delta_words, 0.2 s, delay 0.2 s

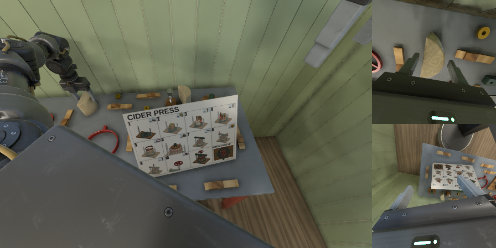R 228 121 225, 0 100 0, -87 0 -49, 110. L -526 600 582, 0 100 0, 100 0 0, 72. Base. Camera 684, 0 82 57, 100 0 0

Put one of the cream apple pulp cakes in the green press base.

R right 0 L left 1 down 1 away 1 close 6 B500500500
